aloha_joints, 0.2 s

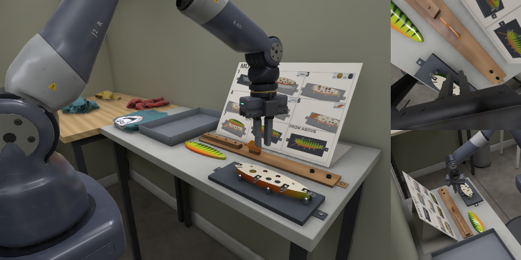R joints 13 45 76 -4 60 -71, 548 -124 87, -4 -6 -100, 87 -49 -1, 16. Torso joints 524. Base. Camera 40 -438 332, 62 71 -33, 74 -67 -6
[0.220, 0.792, 1.330, -0.076, 1.050, -1.239, 0.14, 0.524, 0.000, 0.000, 0.000]

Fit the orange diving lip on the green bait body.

[0.156, 0.837, 1.245, -0.029, 1.063, -1.504, 0.14, 0.524, 0.000, 0.000, 0.000]
